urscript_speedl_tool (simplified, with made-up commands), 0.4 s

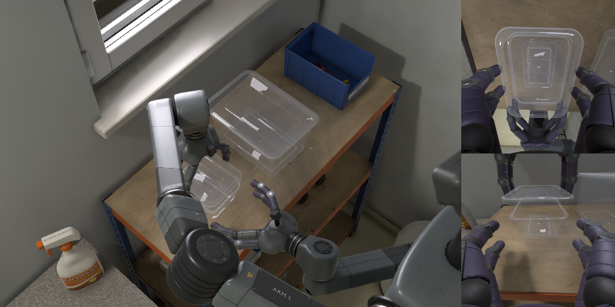R -13 1395 772, -75 21 63, 64 0 77, 143, tips 22 -81 176, 22 81 176, -22 81 176, -22 -80 176. L -111 1333 854, 0 100 0, 64 0 77, 133, tips 22 77 177, 22 -76 177, -22 -76 177, -22 77 176. Camera 2441, -2 83 56, 100 2 0

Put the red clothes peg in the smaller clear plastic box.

right: speedl(in_tool([0.001, 0.001, -0.010, 0.00, 0.00, 0.00]), a=5)
right: rq_move(16)
right: set_thumb([0.000, 0.005, 0.001])
right: set_index([0.000, -0.004, 0.000])
right: set_middle([0.000, -0.005, 0.000])
right: set_ring([0.000, 0.004, 0.000])
left: speedl(in_tool([0.004, -0.011, -0.007, 0.00, 0.00, 0.00]), a=5)
left: rq_move(55)
left: set_thumb([0.000, 0.000, 0.000])
left: set_index([0.000, 0.000, 0.000])
left: set_middle([0.000, 0.000, 0.000])
left: set_ring([0.000, 0.000, 0.000])
